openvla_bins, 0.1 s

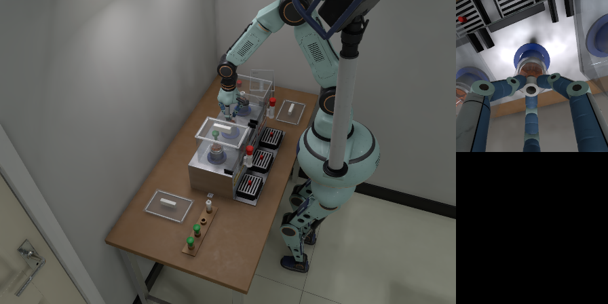R 7 -156 1681, 3 68 73, -94 26 -20, 16, tips 0 -17 146, 14 8 145, -14 7 146. Base. Camera 2078, -2 -69 -72

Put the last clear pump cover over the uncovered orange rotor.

128 128 128 128 128 128 32 128 126 128 130 129 129 126 129 129 128 128 128
